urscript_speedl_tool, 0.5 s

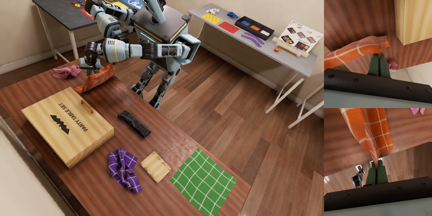R -195 815 1036, -26 96 11, -72 -27 65, 2. L -327 808 874, -24 96 13, -91 -18 -37, 2. Base. Camera 1005, 15 76 63, 98 -19 0

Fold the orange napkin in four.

speedl(in_tool([-0.001, 0.014, 0.005, 0.00, 0.00, 0.00]), a=5) # right
rq_move(245) # right
speedl(in_tool([-0.015, 0.008, 0.005, 0.00, 0.00, 0.00]), a=5) # left
rq_move(255) # left
set_base([0.000, 0.019, 0.001])
